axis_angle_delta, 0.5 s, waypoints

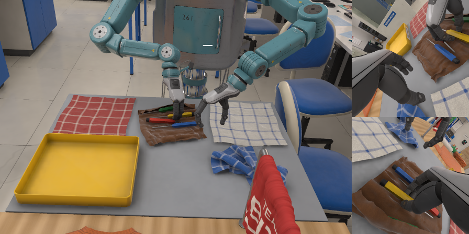R 449 -35 17, 0 0 -100, 95 31 0, 14, tips 15 32 125, 21 60 125, 4 62 126. L 567 93 83, 15 -1 -99, -37 93 -6, 61, tips 15 -9 124, 21 -85 125, 4 -85 125. Base. Camera 1446 62 685, -82 -8 -56, -13 99 5

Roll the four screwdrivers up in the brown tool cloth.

right position: 0.0 0.0 -0.1; rotation: 0.00 0.00 -1.00 0.5; gripper: 2.8; thumb: 0.0 -0.6 0.0; index: -0.1 0.7 0.0; middle: 0.0 0.7 0.0
left position: 0.0 0.0 0.0; gripper: 6.1; thumb: 0.0 0.0 0.0; index: 0.0 0.0 0.0; middle: 0.0 0.0 0.0
base: 0.0 0.0 0.0
